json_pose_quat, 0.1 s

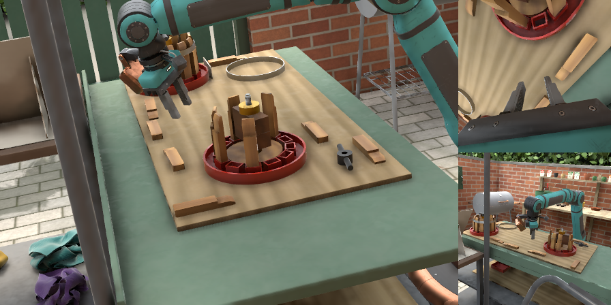R 806 78 110, -25 -19 -95, 46 84 -29, 40. Base. Camera 521 1639 711, 11 -90 -42, -99 -6 -12
{"arm": {"position": [0.806, 0.078, 0.110], "rotation": [0.096, -0.255, -0.954, 0.124], "gripper": 0.040}, "base": [0.000, 0.000, 0.000]}

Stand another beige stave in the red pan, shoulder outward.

{"arm": {"position": [0.843, 0.009, 0.107], "rotation": [-0.029, -0.386, -0.905, 0.178]}}
